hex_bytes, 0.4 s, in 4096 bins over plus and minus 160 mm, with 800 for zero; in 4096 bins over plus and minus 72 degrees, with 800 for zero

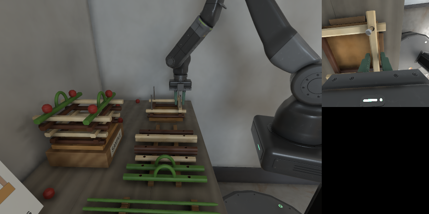R 95 327 805, 0 100 0, 100 0 -6, 27. Base. Camera 397, -1 40 92, 100 1 0

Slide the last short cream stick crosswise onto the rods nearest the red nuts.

7EF7FB7047FF7FF7E3C14800800800
